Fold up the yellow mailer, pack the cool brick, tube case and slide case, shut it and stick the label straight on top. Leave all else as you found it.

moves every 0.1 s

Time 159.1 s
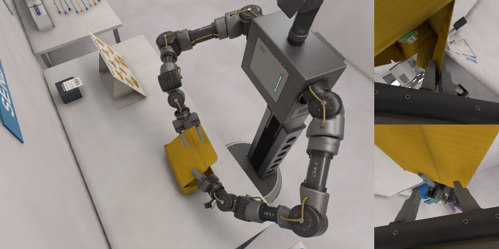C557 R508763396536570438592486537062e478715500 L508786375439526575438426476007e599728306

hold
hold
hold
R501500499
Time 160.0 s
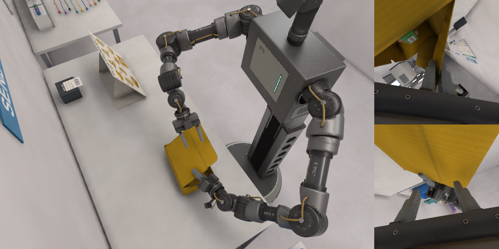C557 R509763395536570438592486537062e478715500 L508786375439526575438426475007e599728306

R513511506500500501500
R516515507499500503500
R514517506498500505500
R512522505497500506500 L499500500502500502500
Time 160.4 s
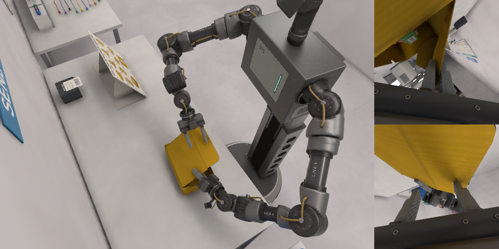C557 R513767397534570437592489537062e480720502 L508787375440526575438425476007e599728306

R509525504497500508500 L499499500502499502500
R504525502495500514500 L499499500502499502500
R499523500492499521500 L500499500502499502500
R495521499491500524500 L501499501501500503500
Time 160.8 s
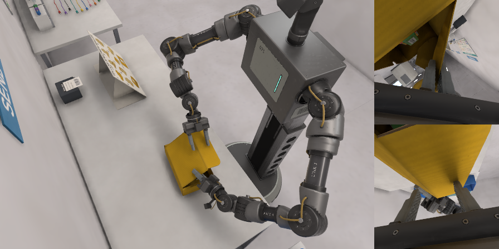C557 R516777398520570431592510537062e483728505 L508788375439525575441423477007e599729307

R493520498491500524500 L502500502501500504500
R490520497494500517500 L503501502500500506500
R489521497 L504503503500500507500
R489518497e504507501 L504504503499501507500
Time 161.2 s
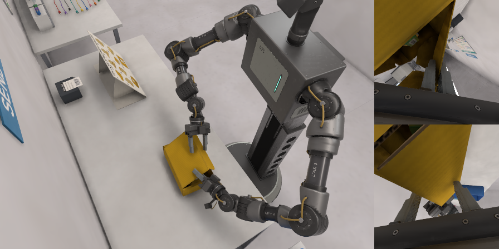C557 R513784397505566425587534536062e487736509 L509788376436522574447418478007e600731307

R492516497 L504505503499501507500
R495514498 L505505503498501508500
R498515500 L506505504498501509500
R500514501 L506505504498501508500
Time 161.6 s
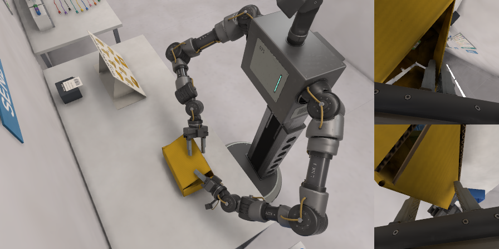C557 R511789396505566425587534536063e489739509 L510791376434519573454413481007e601734308

R500512501 L504504503499502508500
R501511501501501500500 L503504503499502507500
R503509502 L503503503499501507500
R510501505 L502502502
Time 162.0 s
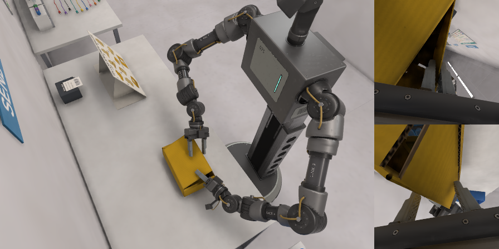C557 R512792397504565424587535535063e490741510 L511793377433515572463408485007e602737310

R517494507 L501500501500501502500
R515493506
hold
hold
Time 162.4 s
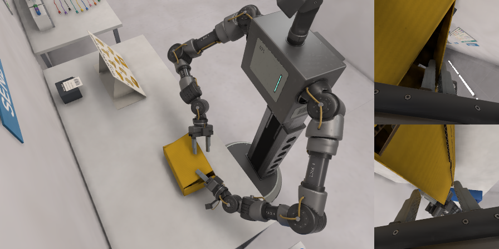C557 R517790399504566425587535535062e490741511 L512793377433514573465407486007e602737310

R500500500
hold
L500500500500499501515
hold
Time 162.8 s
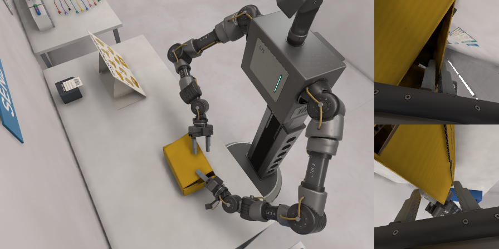C557 R517790399504566425587535535062e490741511 L512793377433514573465407486007e602737310

hold
hold
hold
hold
L503499493
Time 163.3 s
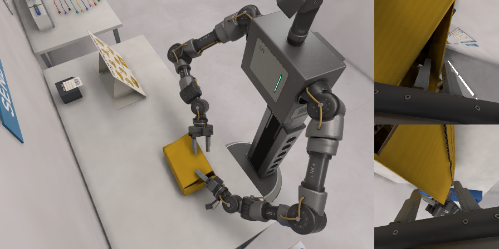C557 R517790399504566425587535535062e490741511 L512793377433514573466407485022e602737310

L508500480
L512500469e511490492
L514500466501500498500
R502504500 L515499467501499491518
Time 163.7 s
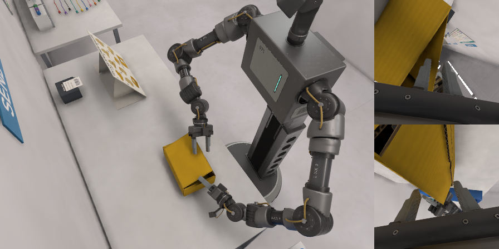C557 R517790399504566425587535535062e490741511 L516793366433514573465408485022e606734308

R504511501 L516498470502496480500
R506517502 L516495474503495471500
R507519503501500499500 L516495479503494467500
R506518503 L517495480502494466500
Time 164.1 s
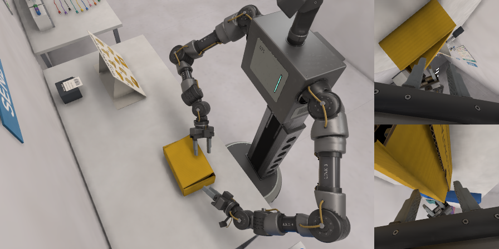C557 R519796400504566425587534535062e493745512 L522792355437535569436426478040e613721301

R504517502 L517495481502494466500
R502516501e505506501 L517494481503494466500
R502514501500500500500 L517493481503494466500
R501510501 L517493482503495466500e486474495
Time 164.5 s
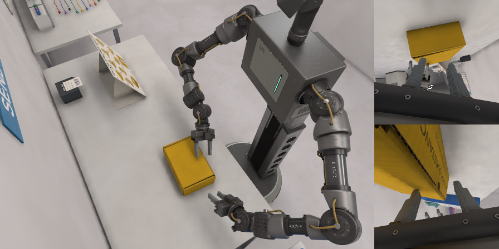C557 R520802400504567426587534536062e495748512 L530789348453558566412465468040e614709297

L517493481503495465500e480477497
R500501500 L513494485502496472500
L507496493501498486500
hold
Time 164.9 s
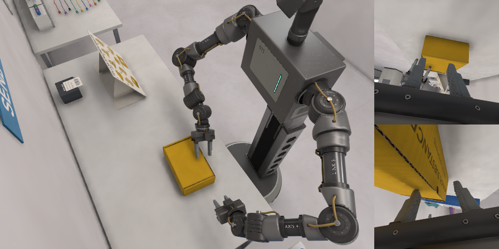C557 R520804400504567426587534536062e496749513 L535787342472570566408499462040e609703297

hold
hold
hold
hold
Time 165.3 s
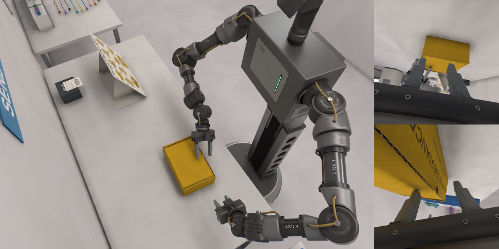C557 R521804400504567426587534536062e496749513 L535787342473570566407500462040e609703297

R499500501 L499500501
R499500501 L499501501
hold
L500500500
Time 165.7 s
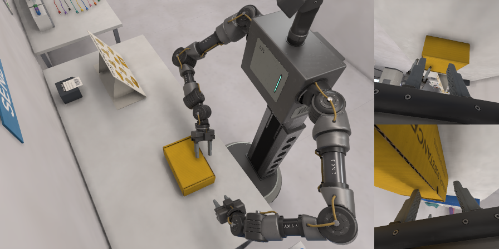C557 R520804401504567426587534536062e496748513 L535787342473570566407500462040e608703297

hold
hold
R499482502 L502502478498499504490
R497466507501500500500 L503505455496498508500
R489468523503499499500 L504508441493495512500
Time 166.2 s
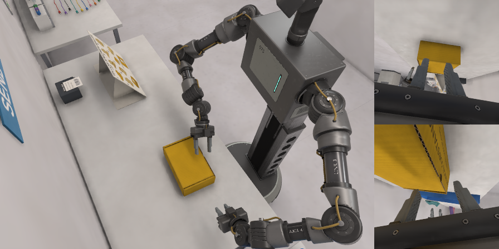C557 R519795403505567426587534536062e493745514 L536789330466570563408491461030e612703296

R483483540505498498500e483470531 L502509440490492514500
R477492552506498498500e487470541 L500510441486488516500
R475496556506498498500e492471544 L497511443483486518500
R475498557506498498500e496472545 L495512445481483520500
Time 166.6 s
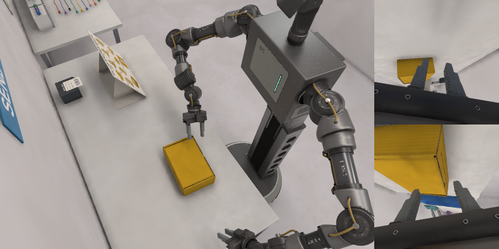C557 R510792423508573432587529541062e488733529 L536793306442570541421462451030e623703296

R475498556507498498500 L494511447479481521500
R475499555507498497500 L493508454478480522500
R476498555507498497500 L492505465480482520500
R475498556507498498500 L495501480488488513500
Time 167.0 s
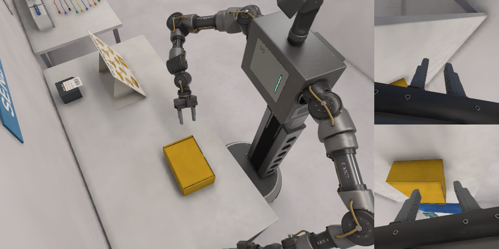C557 R500791446512579440587522545062e488722547 L533797289418557506448430451030e631709298

R474498557507498498500
R474498556506498497500e510475532
R475498556507498497500e510475529
R477498552507498498500e510478525 L500501500
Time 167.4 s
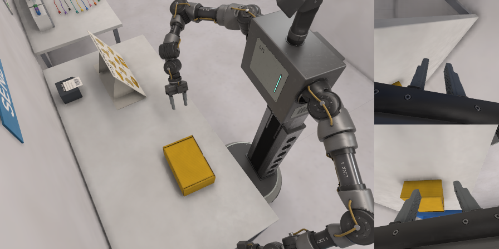C557 R489790469516583447586514549062e492712561 L533796288417555503451428450030e631710298

R478498549506498498500e509482520 L500501500
R481498544505498498500
R484498536504499499500
R490499521503499499500
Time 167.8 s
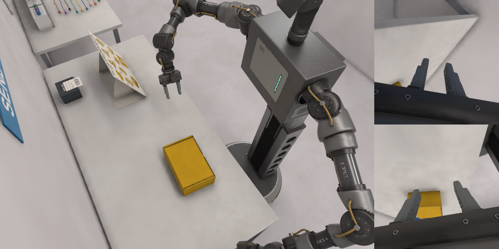C557 R482789484519586453585510552062e496706568 L533796288417555503451428450030e631710298

R496500508
hold
hold
hold
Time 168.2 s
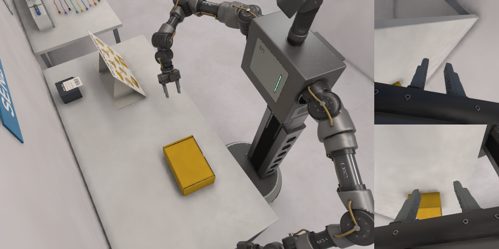C557 R481789486520587454585509552062e496705568 L533796288417555503451428450030e631710298

hold
hold
L501499500
hold
hold
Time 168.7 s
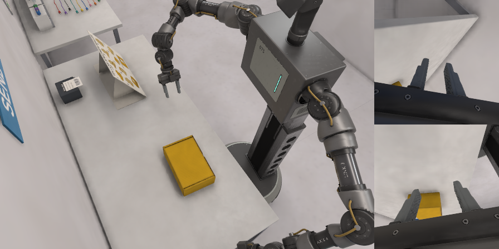C557 R481789486520587454585509552062e496706568 L533796288417555503451428450030e631710298

hold
hold
B500500498
B500500493
